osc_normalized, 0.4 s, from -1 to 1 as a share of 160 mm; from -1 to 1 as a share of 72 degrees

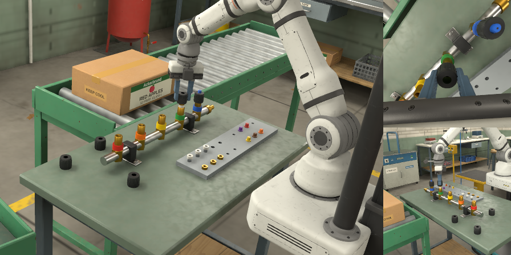R 628 -76 144, 0 0 -100, -61 -79 0, 32. Base. Camera -378 1245 866, 52 -73 -45, -77 -63 12

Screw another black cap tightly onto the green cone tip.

[0.000, 0.000, -0.065, 0.000, 0.000, 0.000, 0.63, 0.000, 0.000, 0.000]
